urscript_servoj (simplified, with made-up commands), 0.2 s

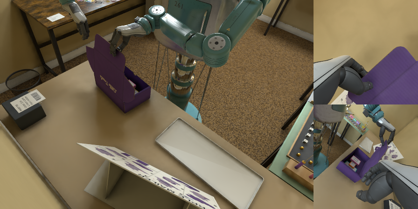R joints 15 71 -11 100 104 -76 -62, 387 -384 214, 0 0 -100, 30 95 0, 26, tips 15 26 125, 21 67 126, 4 68 125. L joints 68 1 -93 106 -11 -91 86, 463 -126 278, 61 -16 -78, -76 19 -63, 0, tips 15 -37 124, 22 -52 125, 4 -51 126. Torso joints 390. Base. Camera 976 357 790, -58 -30 -76, -54 84 8
right: servoj([0.2671, 1.2446, -0.1850, 1.7477, 1.8226, -1.3233, -1.0852])
right: rq_move(186)
right: set_thumb([0.015, 0.026, 0.125])
right: set_index([0.021, 0.067, 0.126])
right: set_middle([0.004, 0.068, 0.125])
left: servoj([1.1908, 0.0104, -1.6191, 1.8439, -0.1995, -1.5965, 1.5077])
left: rq_move(255)
left: set_thumb([0.015, -0.037, 0.124])
left: set_index([0.022, -0.052, 0.125])
left: set_middle([0.004, -0.051, 0.126])
set_torso([0.390])
set_base([0.000, 0.000, 0.0000])

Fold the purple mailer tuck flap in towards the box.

right: servoj([0.2734, 1.2414, -0.1882, 1.7428, 1.8211, -1.3274, -1.0864])
right: set_index([0.021, 0.067, 0.125])
left: servoj([1.1531, 0.0122, -1.7632, 1.8337, -0.4372, -1.6287, 1.6222])
left: set_thumb([0.016, -0.047, 0.121])
left: set_index([0.020, -0.046, 0.122])
left: set_middle([0.005, -0.046, 0.123])
set_base([0.000, 0.000, 0.0002])
